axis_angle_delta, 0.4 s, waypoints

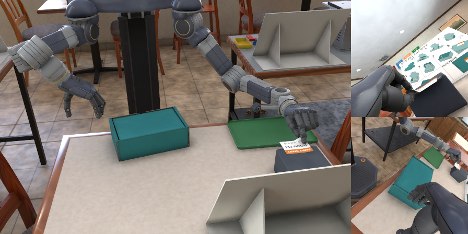R 545 -176 907, -8 -13 -99, -21 97 -11, 68, tips 15 5 125, 21 88 125, 4 89 125, -12 89 122, -28 91 109. L 696 467 834, 84 0 -54, -54 0 -84, 0, tips 17 -47 122, 18 -57 125, 6 -44 67, -10 -42 60, -22 -41 54. Base. Camera 1527 30 1428, -86 7 -50, 10 99 -4

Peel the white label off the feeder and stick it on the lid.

right position: 0.0 0.0 0.0; gripper: 6.8; thumb: 0.0 0.0 0.0; ring: 0.0 0.0 0.0; little: 0.0 -0.1 0.0
left position: -0.1 -0.1 0.1; rotation: -0.48 -0.83 -0.28 0.3; gripper: 0.0; thumb: 0.2 -2.0 -1.1; index: 0.2 2.4 -1.2; middle: 0.0 0.0 -0.1; ring: 0.0 0.0 -0.1; little: 0.0 0.0 -0.1
base: 0.0 0.0 0.0
